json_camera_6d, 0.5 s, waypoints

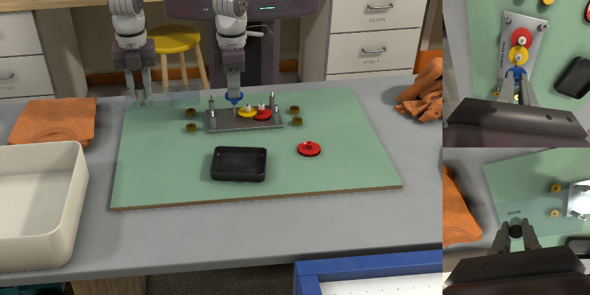R -195 -138 1234, 5 80 60, 100 -8 2, 27. L 31 -140 1250, 5 80 59, 7 59 -80, 15. Base. Camera 1493, -5 -80 -59
{"right": {"position": [-0.195, -0.138, 1.234], "rotation": [-0.068, -0.592, 0.803, 0.996, -0.082, 0.025], "gripper": 0.027}, "left": {"position": [0.031, -0.140, 1.250], "rotation": [0.996, -0.081, 0.032, 0.074, 0.589, -0.805], "gripper": 0.015}, "base": [0.000, 0.000, 0.000]}

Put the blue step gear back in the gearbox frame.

{"right": {"position": [-0.195, -0.139, 1.233], "rotation": [-0.068, -0.592, 0.803, 0.996, -0.082, 0.024], "gripper": 0.018}, "left": {"position": [0.030, -0.130, 1.258], "rotation": [0.996, -0.081, 0.032, 0.073, 0.589, -0.804], "gripper": 0.010}, "base": [0.000, 0.000, 0.000]}
